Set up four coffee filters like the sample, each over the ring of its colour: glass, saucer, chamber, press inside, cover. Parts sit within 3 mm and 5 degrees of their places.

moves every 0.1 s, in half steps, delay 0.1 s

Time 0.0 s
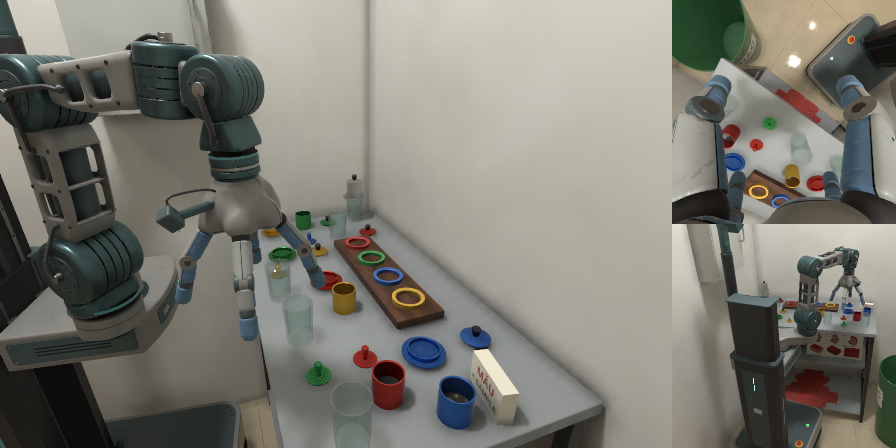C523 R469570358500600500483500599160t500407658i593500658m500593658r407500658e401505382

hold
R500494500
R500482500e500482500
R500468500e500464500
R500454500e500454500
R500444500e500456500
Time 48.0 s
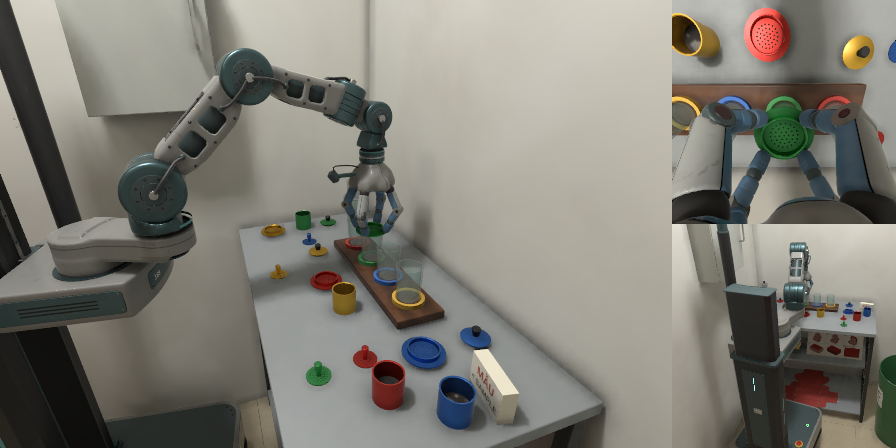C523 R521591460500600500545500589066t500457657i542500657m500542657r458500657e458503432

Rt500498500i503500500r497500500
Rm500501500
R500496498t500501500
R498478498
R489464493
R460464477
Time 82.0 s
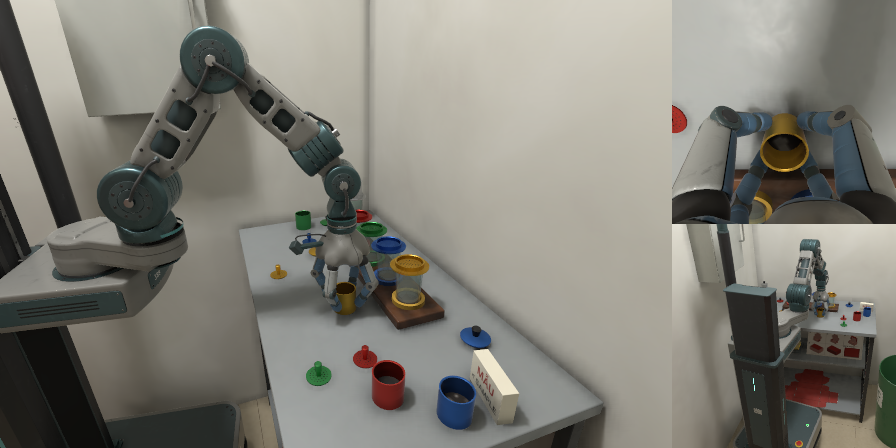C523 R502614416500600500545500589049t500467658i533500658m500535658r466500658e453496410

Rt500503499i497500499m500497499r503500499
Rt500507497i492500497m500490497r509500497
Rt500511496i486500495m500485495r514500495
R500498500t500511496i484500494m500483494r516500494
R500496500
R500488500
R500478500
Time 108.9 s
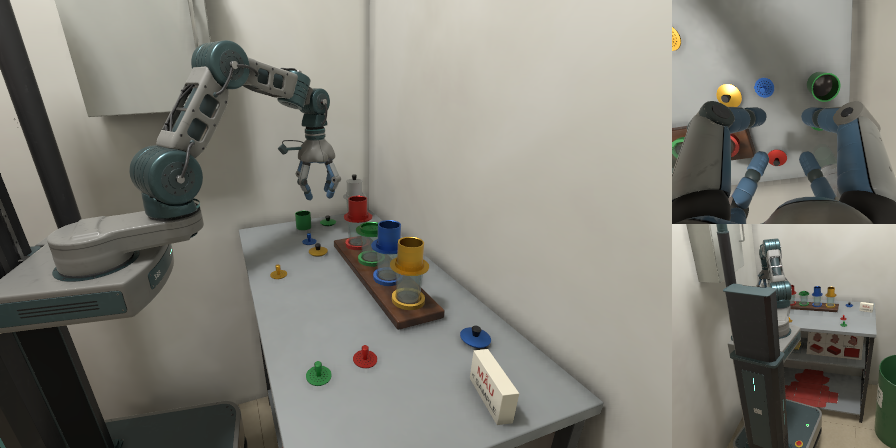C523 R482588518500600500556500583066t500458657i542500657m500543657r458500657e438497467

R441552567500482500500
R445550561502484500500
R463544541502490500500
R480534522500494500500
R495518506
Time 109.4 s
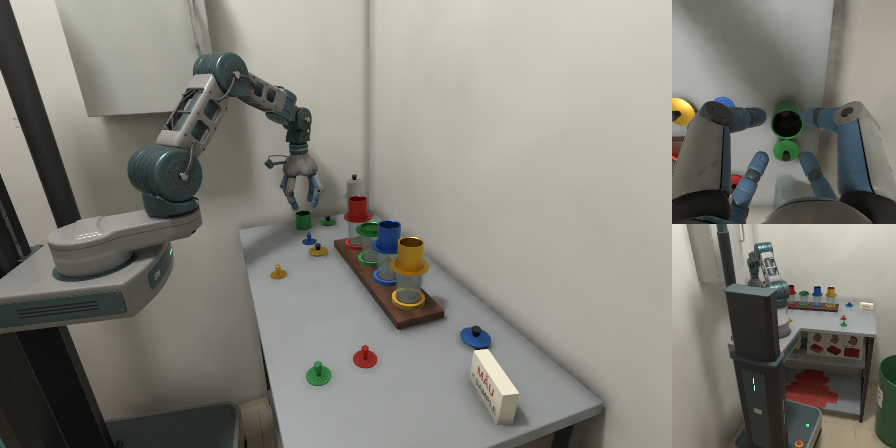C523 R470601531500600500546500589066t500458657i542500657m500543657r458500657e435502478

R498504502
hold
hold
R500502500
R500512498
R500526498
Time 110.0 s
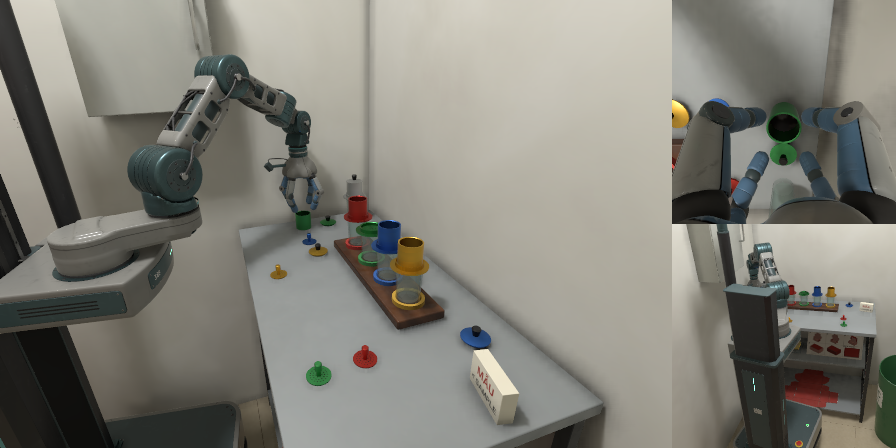C523 R470602531500600500545500589066t500458657i542500657m500543657r458500657e435503478

R500544500
R500554500
R500548500502498500500
R500534500
R500516500
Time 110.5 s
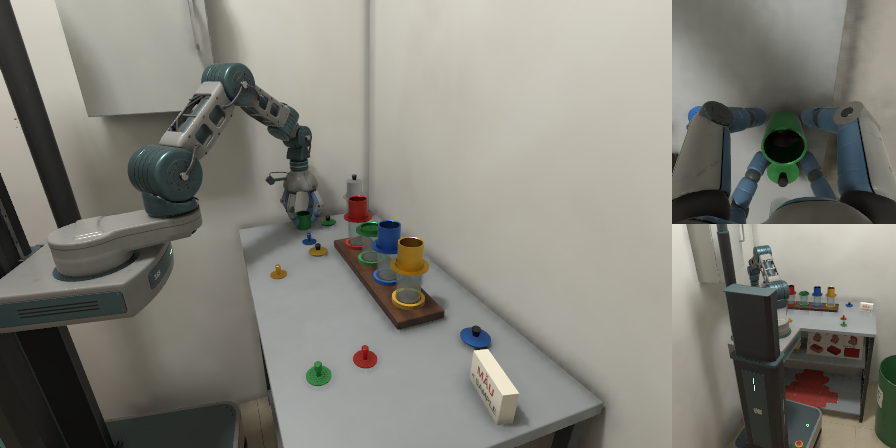C523 R470614531500600500545500589066t500458657i542500657m500543657r458500657e437508481

hold
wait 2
Rt500504500i496500500m500495500r504500500
hold
Rt500504500i496500500
Rt500504500i496500500m500495500r504500500
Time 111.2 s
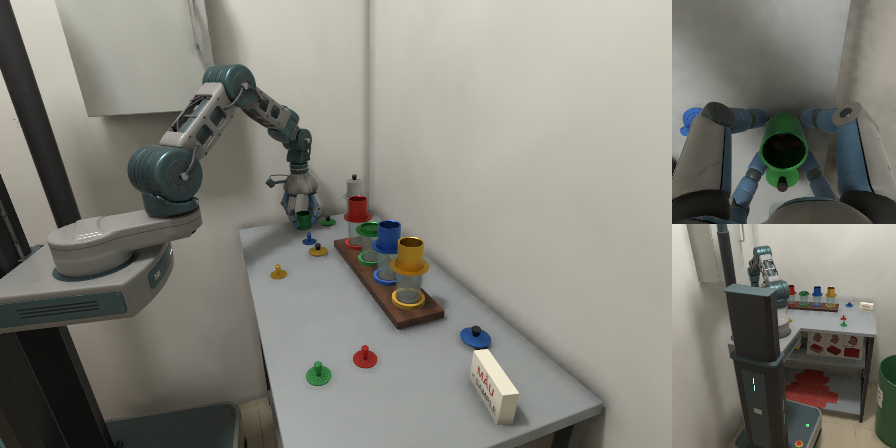C523 R470614531500600500545499590057t500462657i538500657m500538657r462500657e437508481

Rt500504500i496500500
Rt500504500i496500500m500496500r504500500
Rt500504500i496500500m500496500r504500500
Rt500504500i496500500m500496500
Rt500499500i496500500m500501500r499500500
Rt500502499i497500499m500496498r503500499
Rt500506498i492500497m500490496r509500497
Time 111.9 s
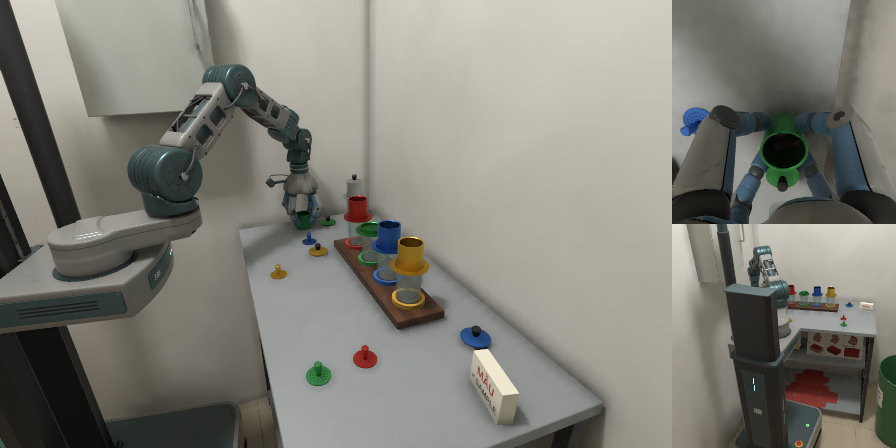C523 R470614531500600500545499590050t500466657i533500657m500534657r465500657e437508481

Rt500510497i487500495m500484495r515500495
Ri486500495m500484495r515500495
R500496500t500509497m500485495
R500488500
R502476498
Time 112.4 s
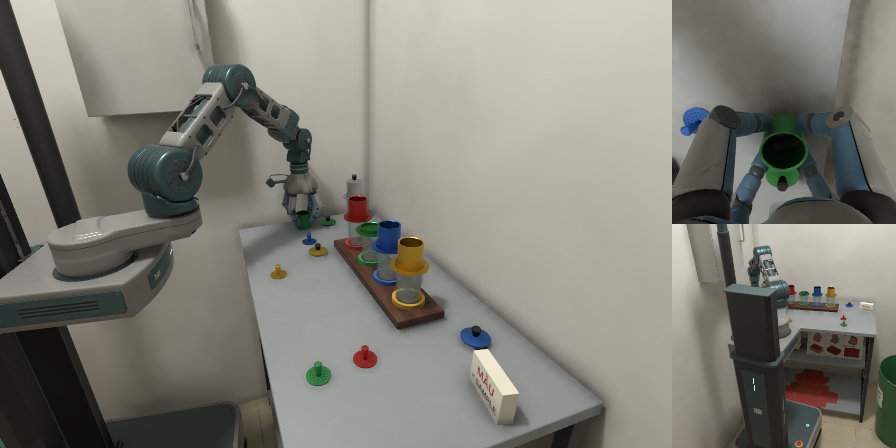C523 R470613531500600500545499589046t500467657i532500657m500533657r467500657e437507481

R503454494
R509426487
R516410477
R525406464
R534414451
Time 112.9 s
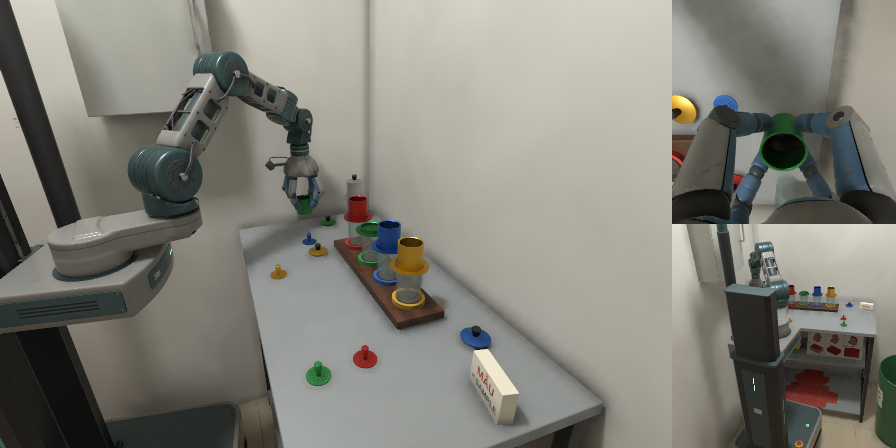C523 R474592525501600501545499590046t500467657i532500657m500533657r467500657e435499473

R541422440
R548432432
R552442427
R556450423
R556456421
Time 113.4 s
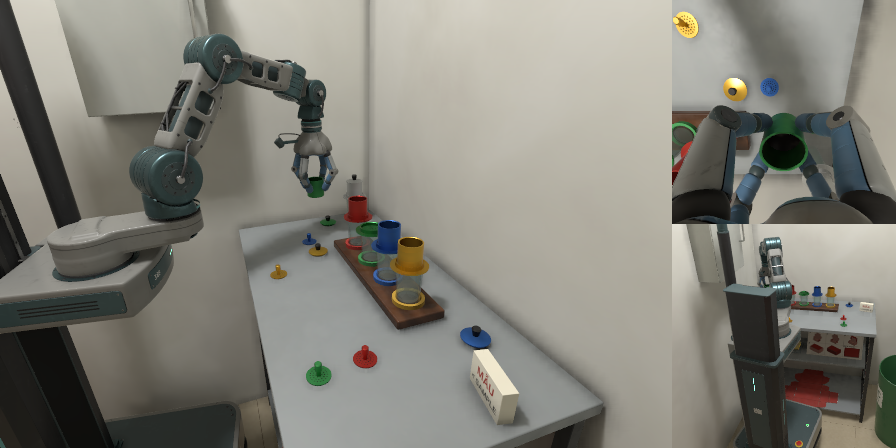C523 R486577509500600501545499590046t500467657i532500657m500533657r467500657e437493459

R557462419
R559466417
R559470415
R559476415
R559480415
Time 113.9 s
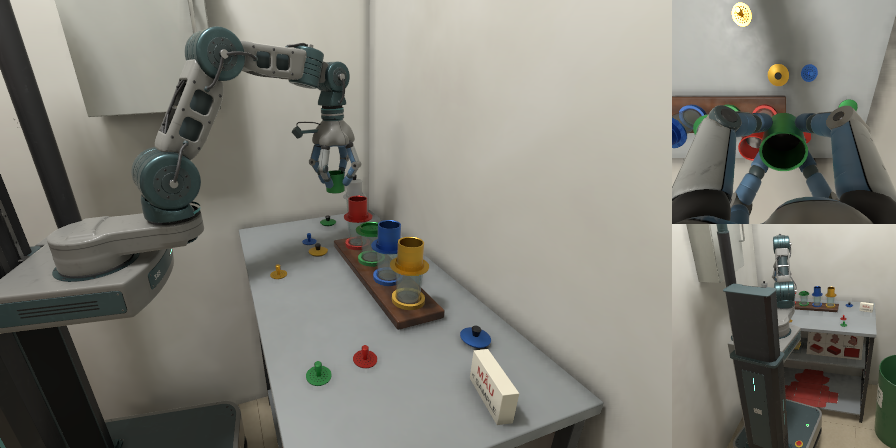C523 R501569487500600501544499590046t500467657i532500657m500533657r467500657e442492447

R561488413
R561500413
R561514415
R554534425
R541558442
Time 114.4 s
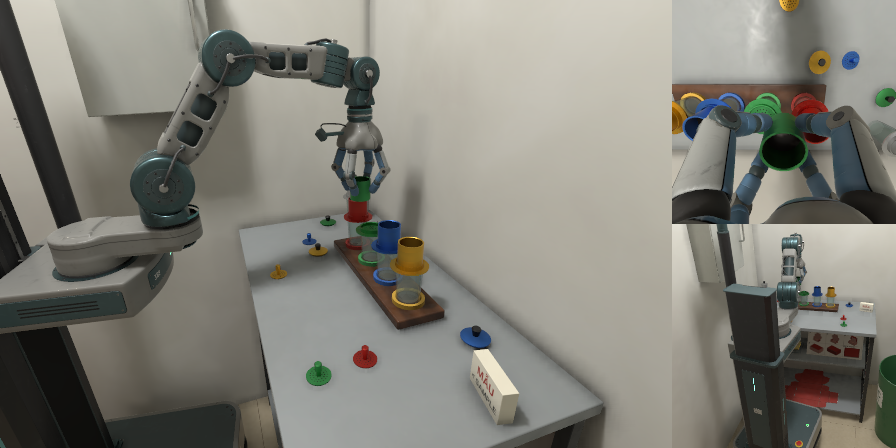C523 R517571465500600501544499590046t500467657i532500657m500533657r467500657e451496437

R527566462
R513554483
R503534494
hold
hold
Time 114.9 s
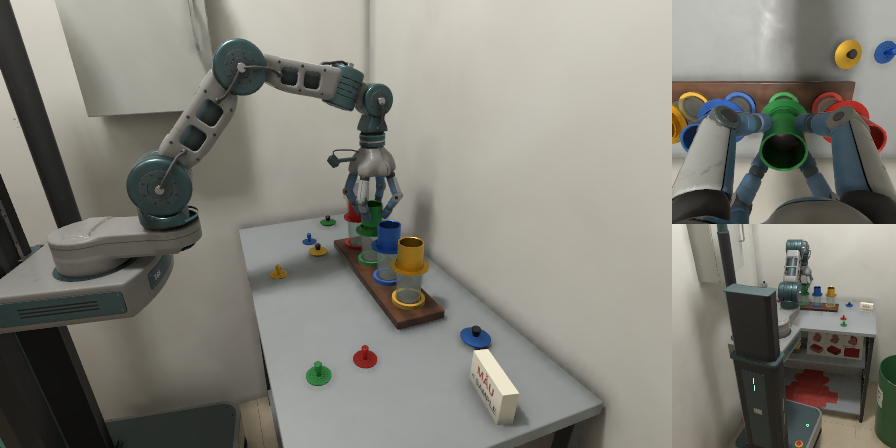C523 R521582460500600500545500590046t500467657i532500657m500533657r467500657e455499436

Rm499486495
Rm499486495
R500502502m499486495
R500504500m499485495
R500508500m499485495
R500510500m498486495
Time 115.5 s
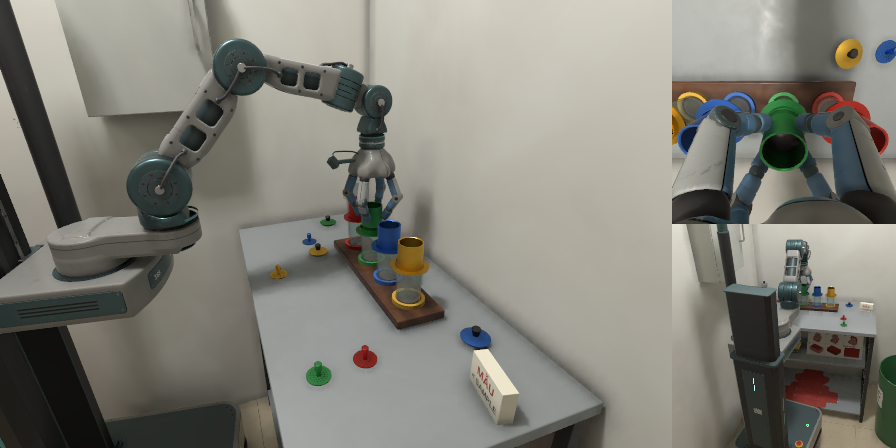C523 R521583460500600500545499590046t500467657i532500657m500533657r467500657e455499436

R500510500m498486495
R500510500m498486495
R498510500i487499495m498485495r514499495
R500512500i487499495m498485495r514499495
R500512500i487499495m498486495r514499495
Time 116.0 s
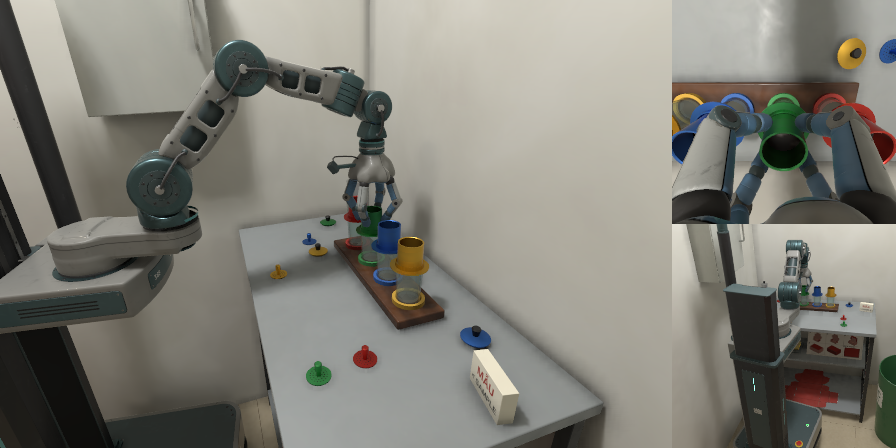C523 R521586460500600500545500589046t500467657i532500657m500533657r467500657e456499436

R500508500i487499495m498486495r514499495
R500500500i487499495m498486495r514499495
Ri487499495m498485495r514499495
R500500500i487499495m498485495r514499495
Ri487499495m498485495r514499495
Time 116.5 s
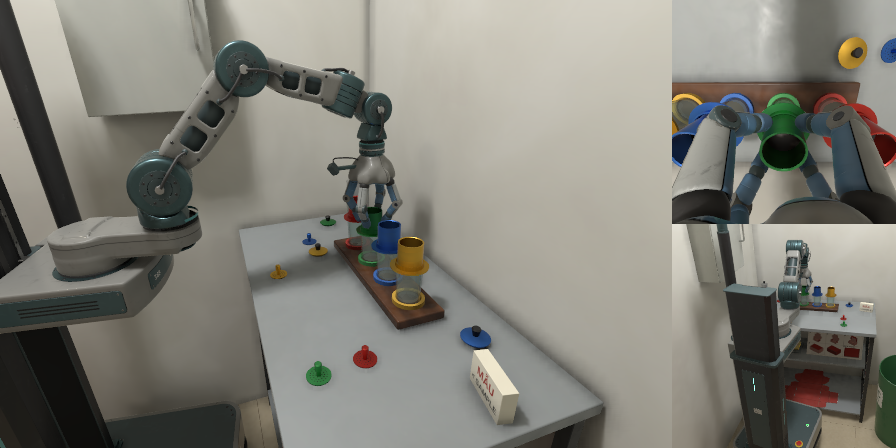C523 R521586460500600500545499589048t500467657i533500657m500533658r466500657e456499436

Ri487499495m498485495r514499495
Ri487499495m498485494r514499495
Rt500505498i492500497m499491497r509500497
Rt500501500i499500500m500498500r501500500
Rt500498500i502500500m500502500r498500500
Rt500496500i504500500m500504500r496500500
Rt500492500i508500500m500508500r492500500
Rt500493500i508500500m500508500r492500500
Rr495500500
hold
R500494500
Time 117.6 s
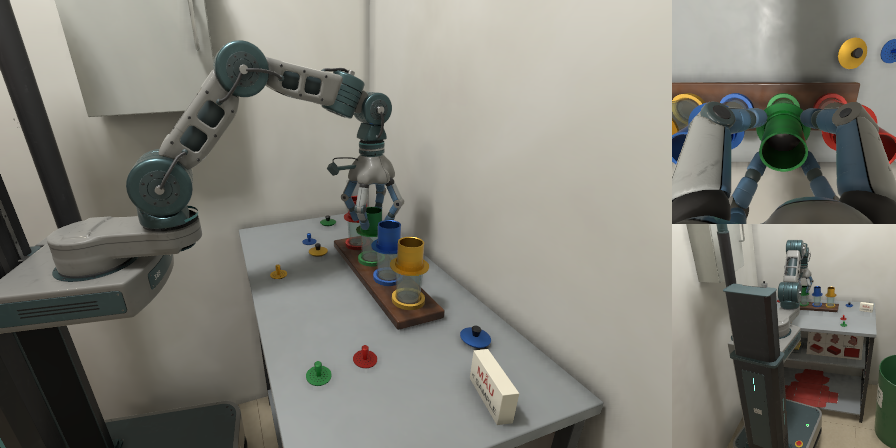C523 R521586460500600500545499590065t500458657i542500657m500542658r458500657e456499436

R500480500
R498458500
R490432499
R472428496
R439452493
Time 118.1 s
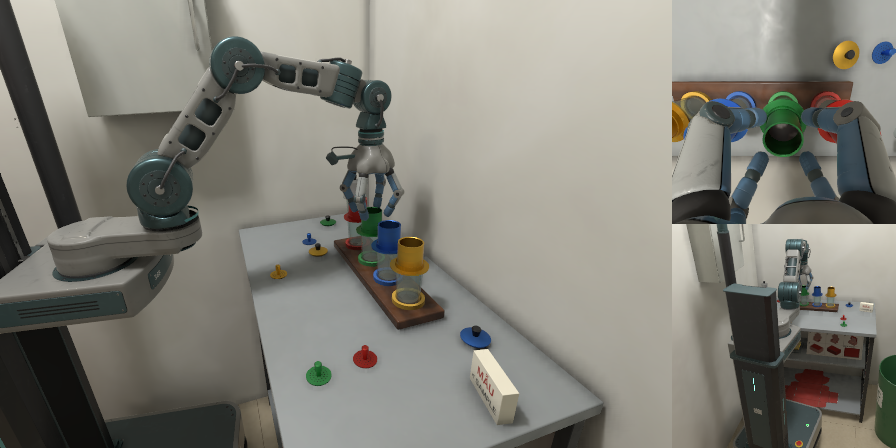C523 R519576460501600501545499589066t500458657i542500657m500543658r457500657e451495435

R413488491
R403518490
R405538490
R407548492
R409552492
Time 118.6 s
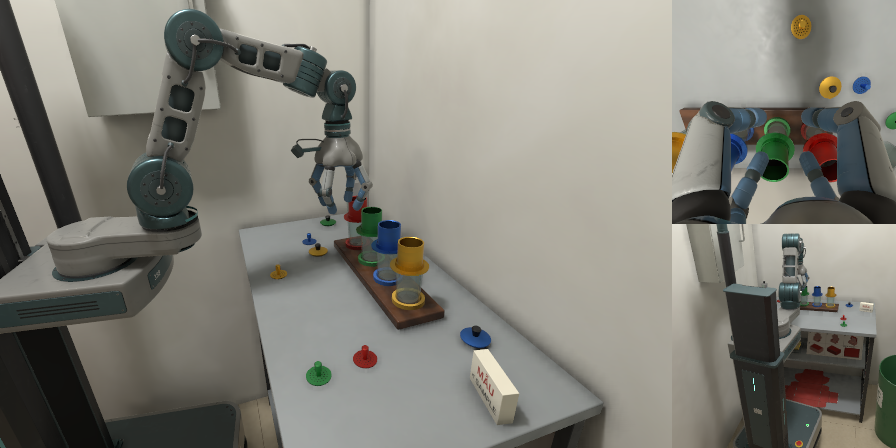C523 R497577457501600501545499590066t500458657i542500657m500543658r457500657e433486429

R411554491
R413554491
R411554491
R413556491
R417554493
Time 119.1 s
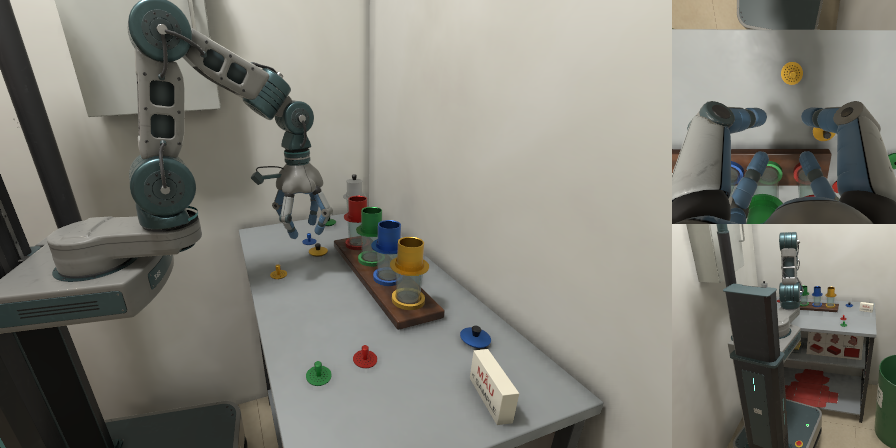C523 R471594455501600500545499589066t500458657i542500657m500543658r457500657e422483426

R429550494
R453542496e504500502
R478532496e516502501
R494516497e512502501
Re504502500
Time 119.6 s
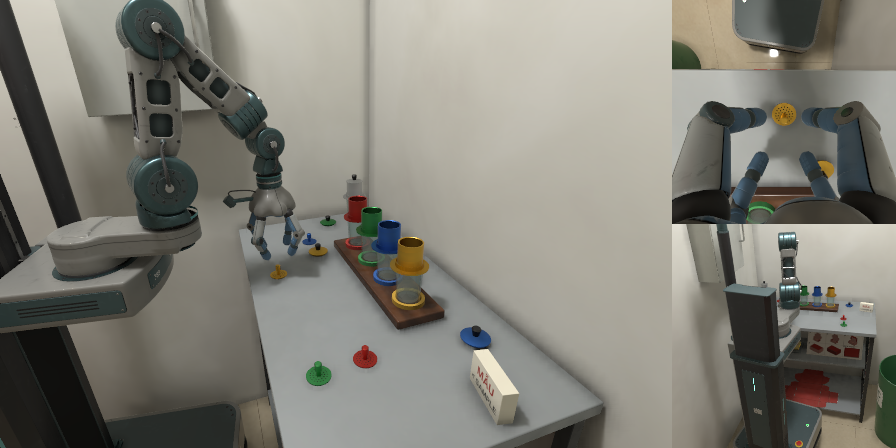C523 R460603454500600500545500590066t500458657i542500657m500543658r457500657e422483426

hold
R500500500
Rt500502501i497500501m500496500r503500501
R500508500t500511501i489500501m500488500r511500501
R500520500t500511500i489500500m500488500r511500500
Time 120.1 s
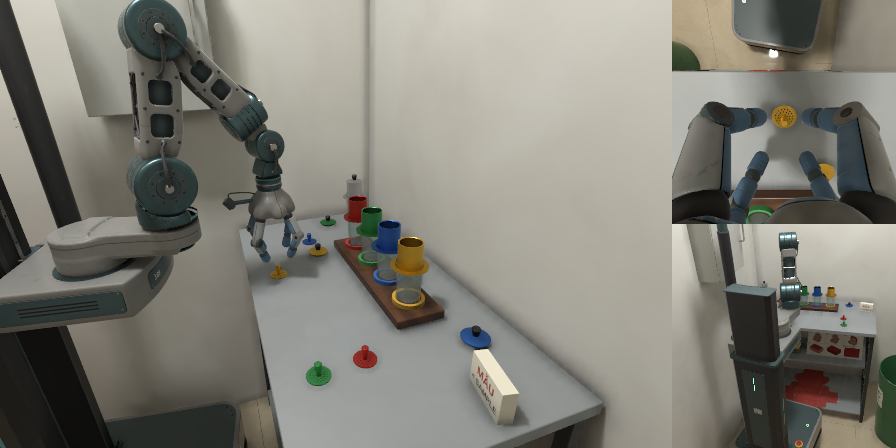C523 R460604454500600500545499590059t500461658i539500658m500539658r461500658e423483426

R500534500t500513500i487500500m500488500r513500500e533510513
R500544500498502500500t500509500i491500500m500491500r510500500e544514516
R500542500t500504499i494500498m500495498r506500498e540516519
R500532502t500503500i497500500m500497500r503500500
R500518500t500503499i496500499m500497499r504500499
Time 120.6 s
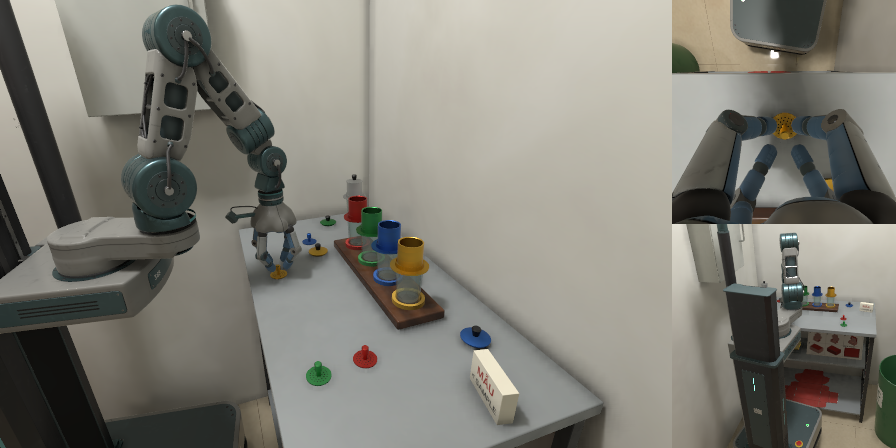C523 R460614454500600499545501589032t500475657i526500657m500526657r474500657e432486431

Rt500506498i492500497m500492497r509500497
Rt500501500i499500500m500500501r501500500
Rt500503499i496500498m500496498r504500498
Rt500498501i503500501m500502501r498500501
Rt500500501i501500502m500500501r499500502
Rt500502501i499500502m500499502r501500502
Rm500498501
Rt500505500i495500500m500496500r505500500
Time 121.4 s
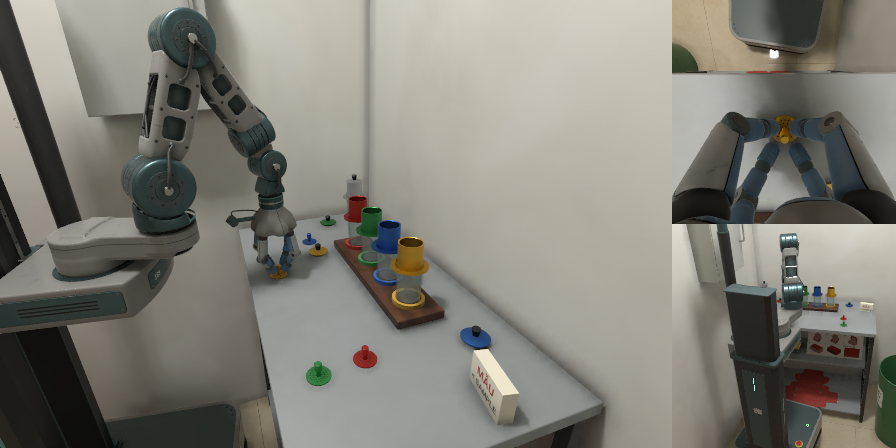C523 R460614454500600500545500589023t500480657i521500657m500522657r479500657e432487431

Rt500505500i495500500m500495500r505500500
Rt500505500i495500500r505500500
Rt500505500i495500500m500496500r505500500
Rt500505500i495500500m500495500r505500500
Rt500505500i495500500m500495500r505500500
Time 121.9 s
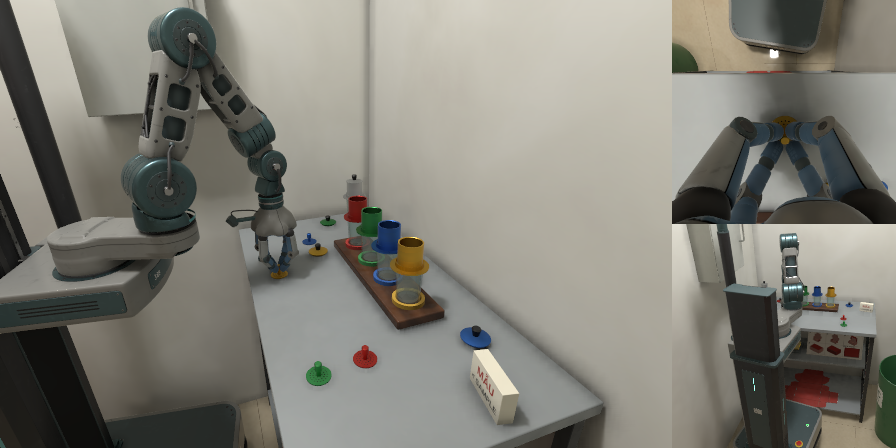C523 R460614454500600500545500589010t500487658i515500658m500516658r486500658e432487431

Rt500502498i497500498m500497498r503500498
Rt500505496i491500495m500492495r509500495
Rt500509494i485500491m500486491r514500491
Ri485500491m500485492r515500491
R500496500
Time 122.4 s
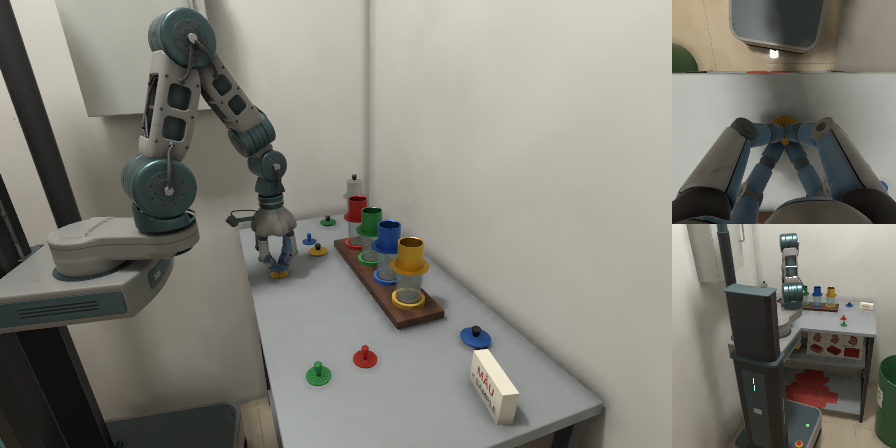C523 R460614454500600500545500589008t500488657i513500657m500515657r487500657e432487431

R500490500i486500492r514500492
R504476498e486496471
R517462491e484496453
R544450474
R569444464
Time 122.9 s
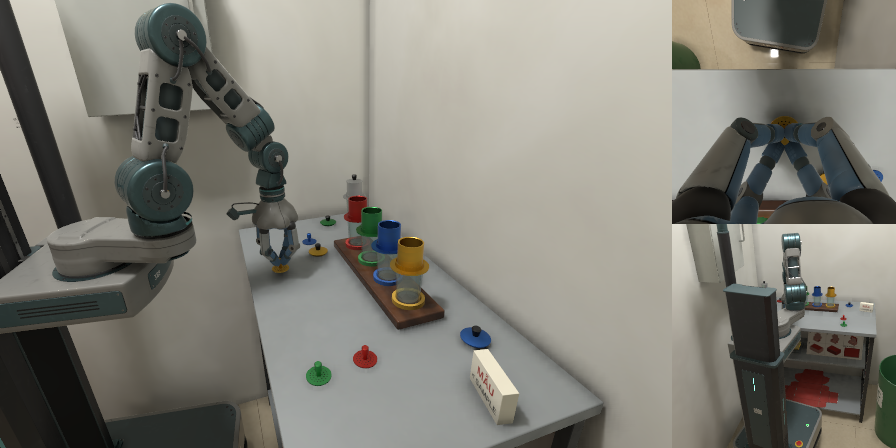C523 R465607451500600500545500589008t500488657i513500657m500515657r487500657e429485423

R585444457
R588444452
R588446450
R588446450500500500500
R590446450
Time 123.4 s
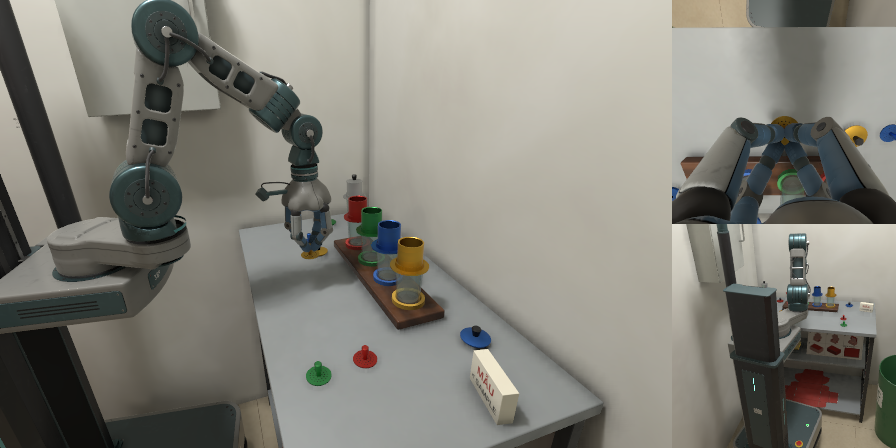C523 R489590438500600500545500589008t500488657i513500657m500515657r487500657e433486415

R590446452
R588448452
R588448452
R590446452
R590446452
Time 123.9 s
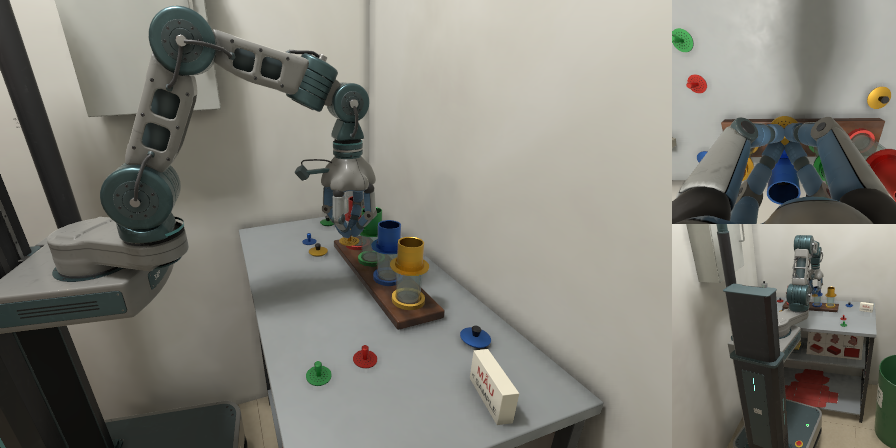C523 R511577427500600500545500589008t500488657i513500657m500515657r487500657e444490412

R591448454
R591456454
R590470452
R579492459
R552520476
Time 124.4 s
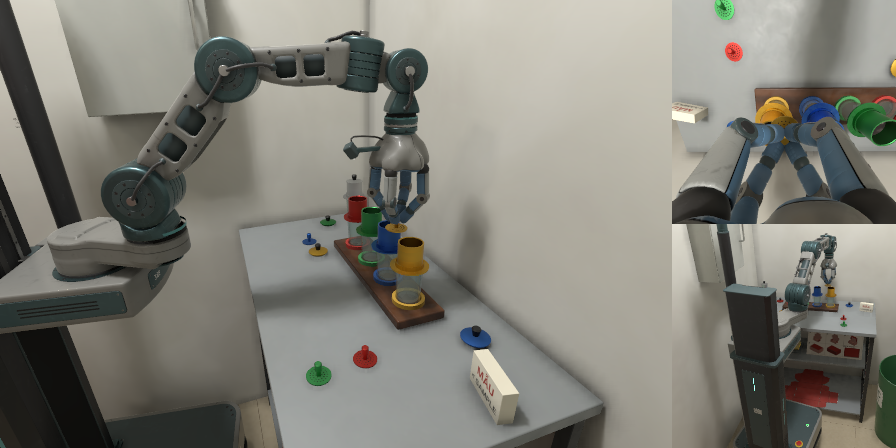C523 R533568414499600500545500589008t500488657i513500657m500515657r487500657e462503410

R525530490
R508520499
hold
hold
hold
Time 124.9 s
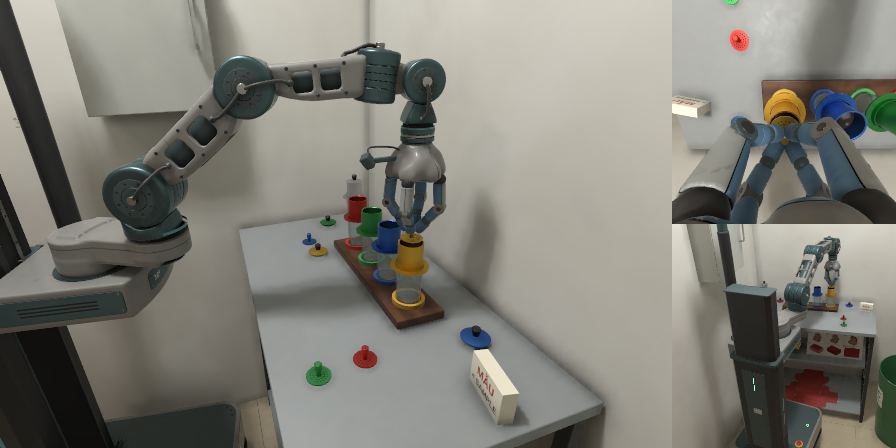C523 R537572413500600500545500589008t500488657i513500657m500515657r487500657e464506410

R498502500
R498504500
R498508500
R498510502
R498512502
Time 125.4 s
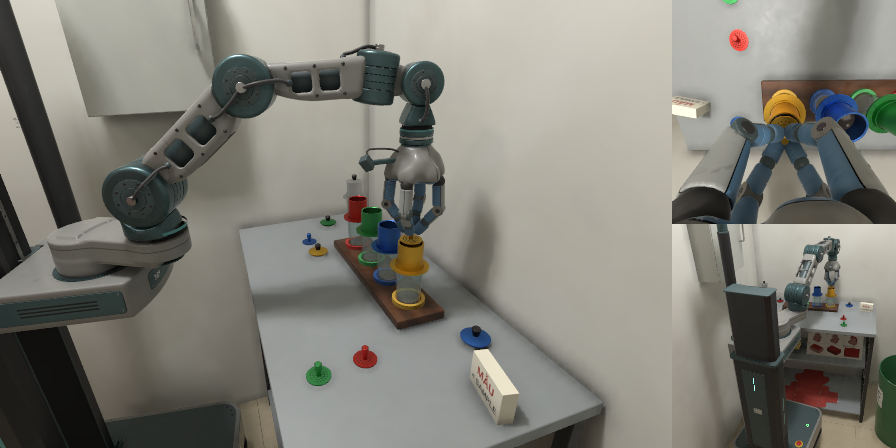C523 R536573413500600500545500589008t500488657i513500657m500515657r487500657e464506410

R500512500
R500512498
R500512498
R500512500
R500510500
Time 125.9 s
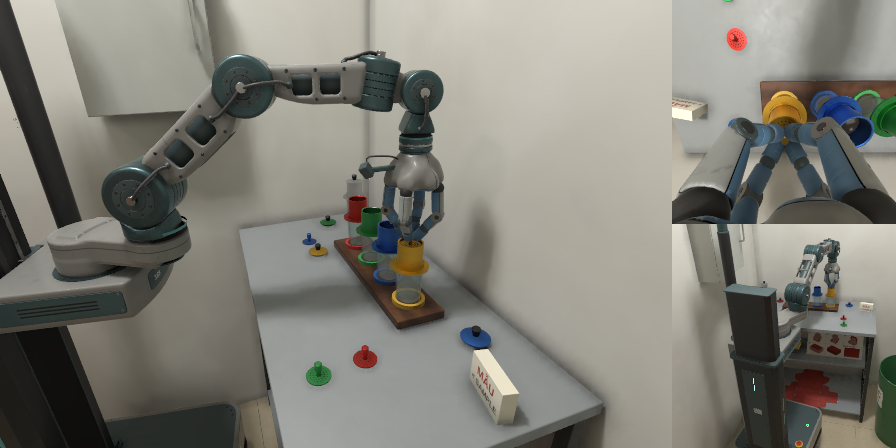C523 R536576413500600500545500589008t500488657i513500657m500515657r487500657e464506410

R500510500
R500510500
hold
hold
hold
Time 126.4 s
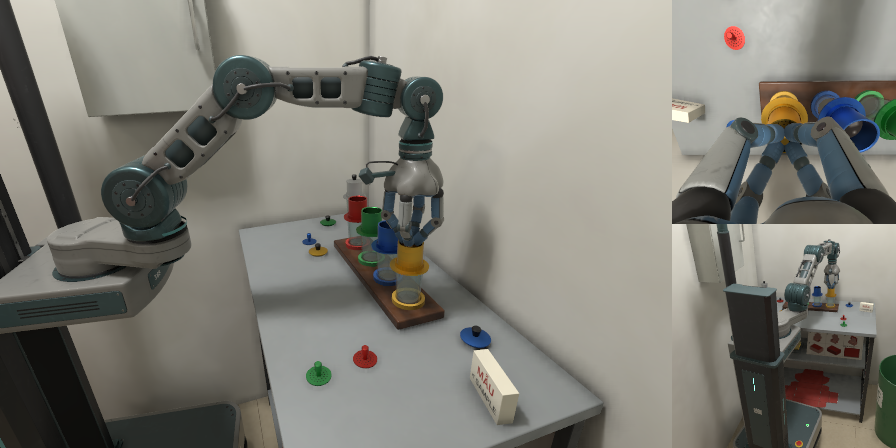C523 R536578413500600500545500589008t500488657i513500657m500515657r487500657e464506410

Rt500505498i491500496m500492496r509500496
Rt500501499i498500499m500499499r502500499
Rt500498500i502500500m500502500r498500500
Rt500496500i504500500m500504500r496500500
hold
Rm500502500
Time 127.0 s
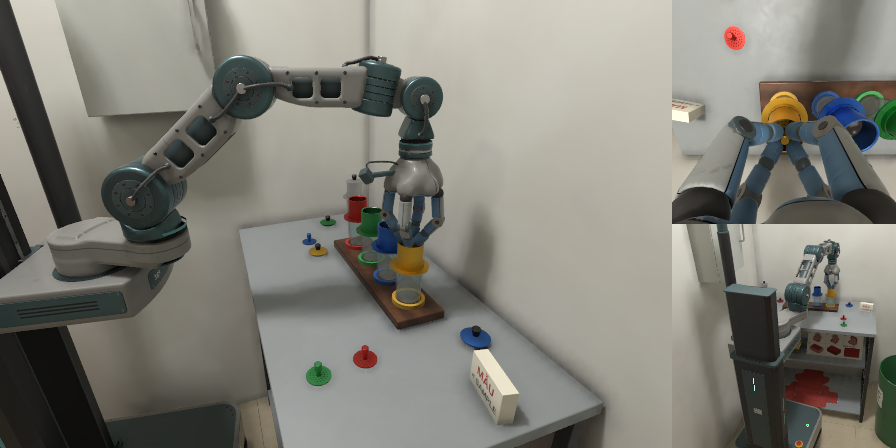C523 R536578413500600500545500589015t500484657i517500657m500518657r484500657e464506410

R500494500t500498500m500499500
R498478498m500499500r499500500
R491466489t500498500i501500500r499500500
R473470462r499500500
R457486437m500501500
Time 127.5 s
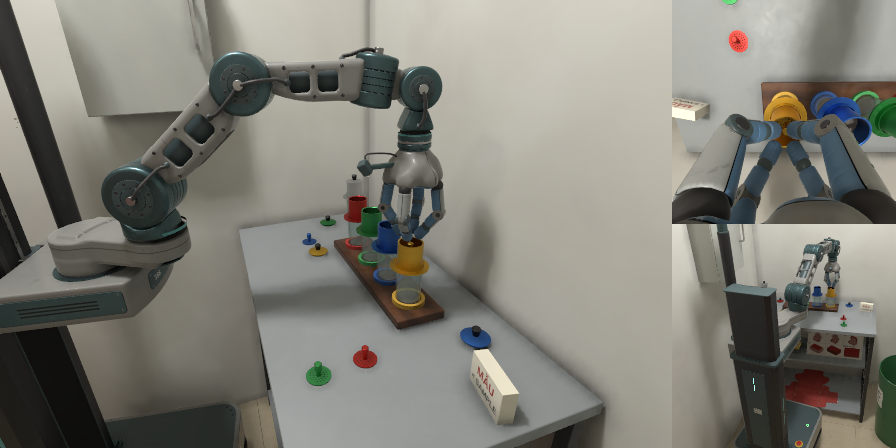C523 R534573410500600500545500589017t500482657i518500657m500518657r482500657e461503408

R446514424
R443538422
R445550422
R447554424
R448562430
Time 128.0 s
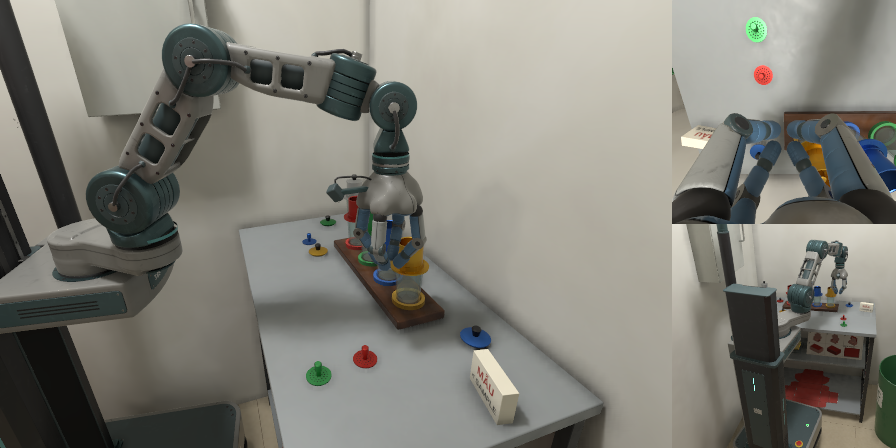C523 R520582389500600500545500589018t500481657i519500657m500519657r482500657e451496396

R452570436
R461576445
R473574460500500500500
R484560477
R493540491
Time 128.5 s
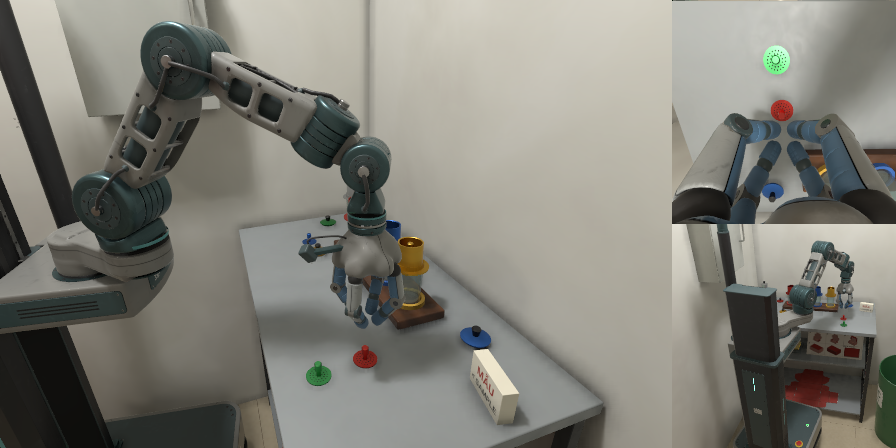C523 R511601377500600500545500589018t500481657i519500657m500519657r482500657e450498388

R498518498
R498504500
hold
hold
R500510500t500496500i504500500m500504500r496500500
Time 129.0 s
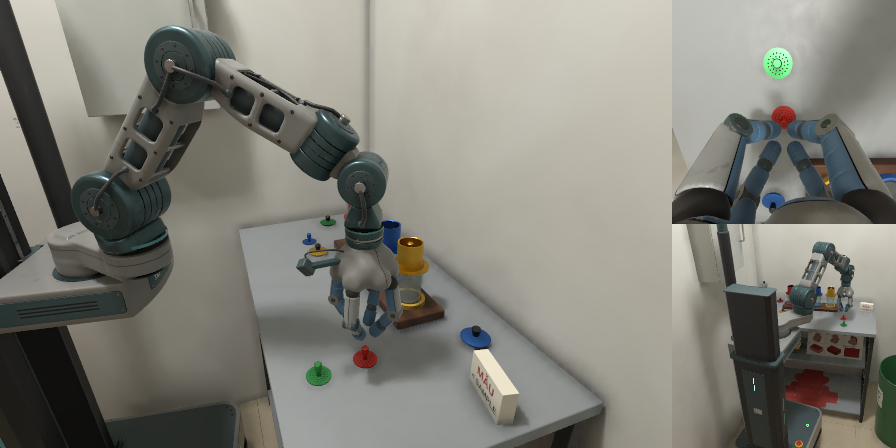C523 R510603377500600500545500589018t500481657i519500657m500519657r482500657e451498388

R500524500
R502538500
R502546500
R500542500
R500530500
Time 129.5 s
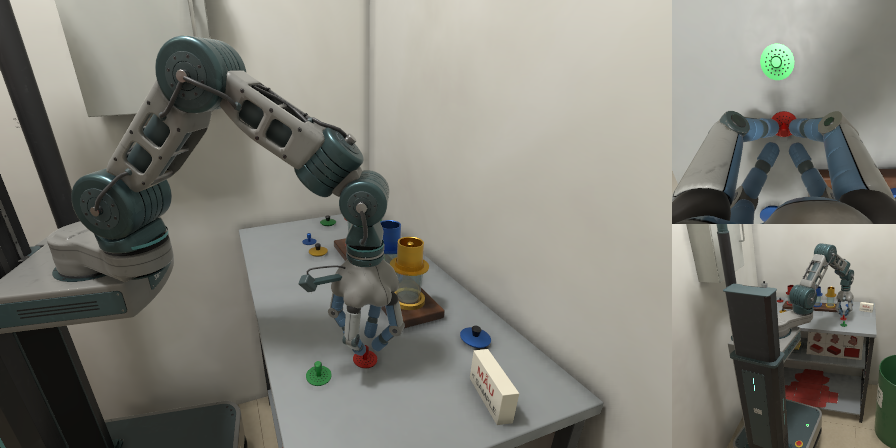C523 R511613377500600500545500589026t500478657i522500657m500523657r478500657e455502387

R500514500
R500504500
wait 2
Rt500504500i495500500m500496500r505500500
hold
Ri495500500r505500500
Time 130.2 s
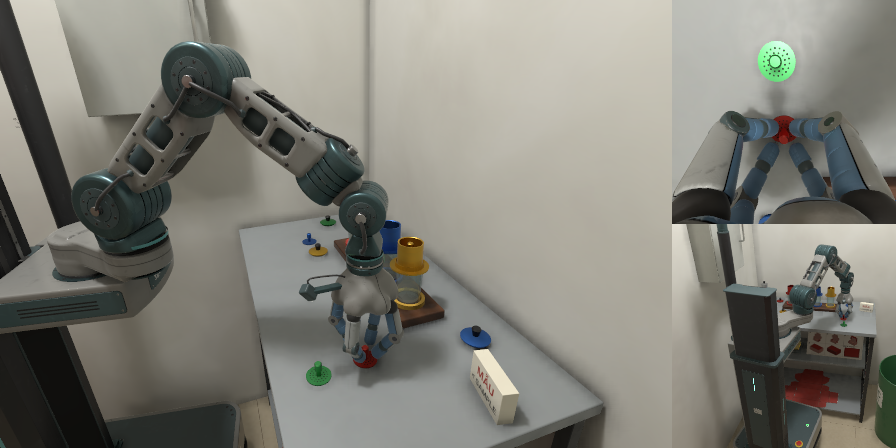C523 R511614377500600500545500589023t500479657i521500657m500521657r480500657e456503387

Rt500504500i495500500m500496500r505500500
Ri495500500m500496501r505500500
Rt500504501i495500500m500496501r505500500
Rt500504500i497500500m500495500r503500500
Rt500504500i500500499m500494499r500500499
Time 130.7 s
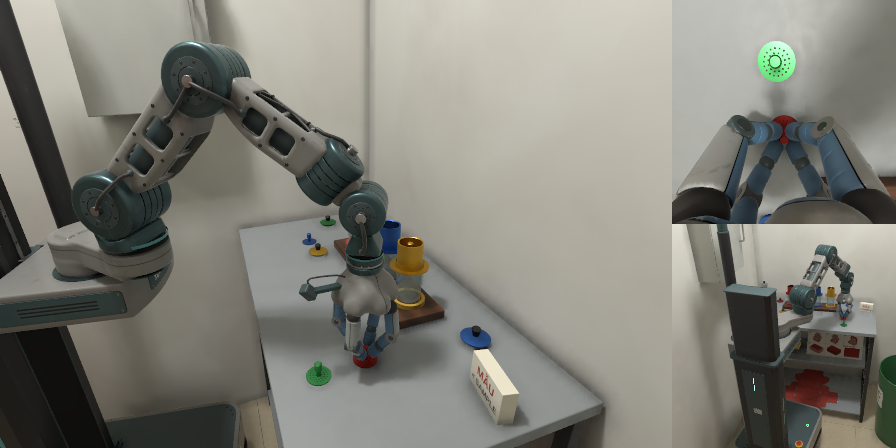C523 R510614377500600500545500589012t500485658i515500658m500516658r486500658e456503387

Rt500502499i496500498m500497498r504500498
R500498500t500505497i489500495m500492495r511500495
R500494500t500508495i484500492m500486492r516500492
R500482504t500510495i483500491m500484492r517500491
R501468512t500509495m500485492
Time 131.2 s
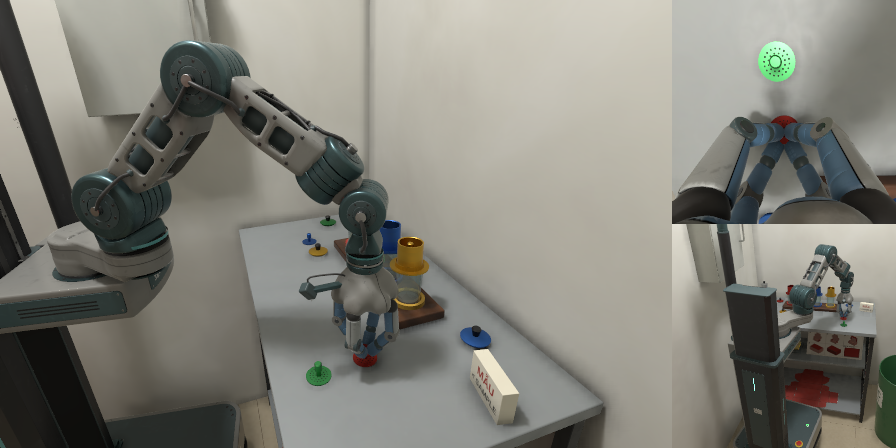C523 R510613377500600500545500589008t500487657i514500658m500514657r487500658e455502387

R502452542
R502442572
R504440594
R502444600
R502446600
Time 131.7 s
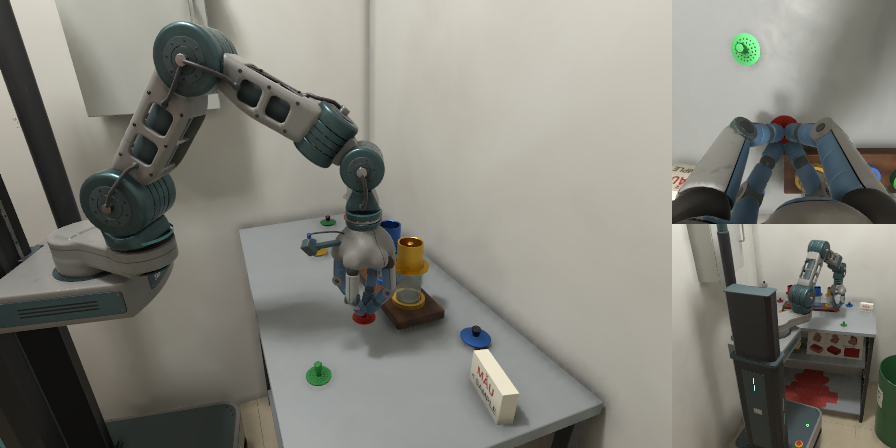C523 R511597398500600500545500589008t500487657i514500658m500514657r487500657e450495398

R502446600
R504444600
R502444600
R502444600
R504446600e495496541
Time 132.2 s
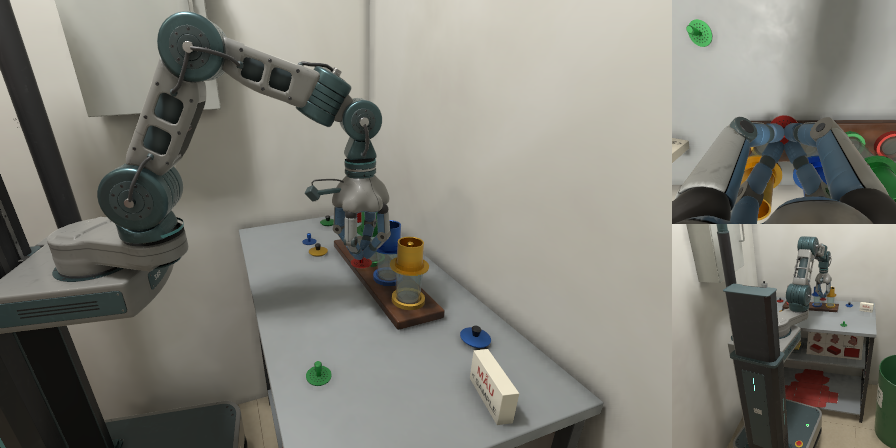C523 R512584422500600500545500589008t500487657i514500658m500514657r487500657e445491412

R504446600
R504446600
R503446602
R503446602
R504450600
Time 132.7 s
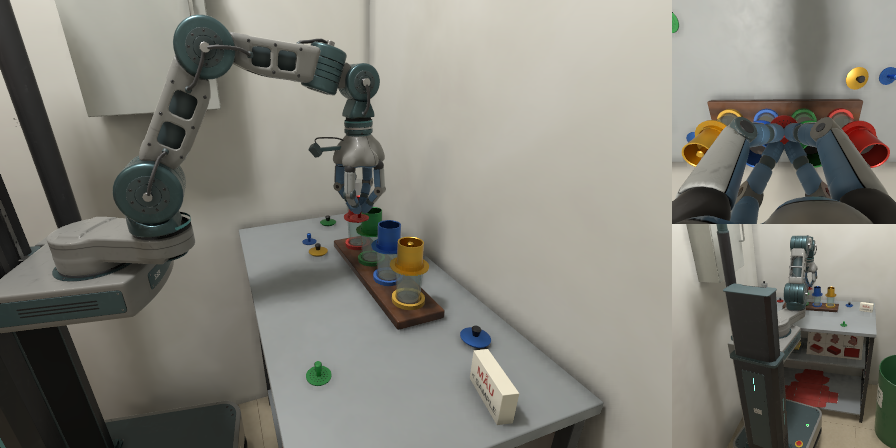C523 R512569449500600500545500589008t500487657i514500658m500514657r487500657e445491424

R505456602
R503464608
R503478608
R504512600
R503542584
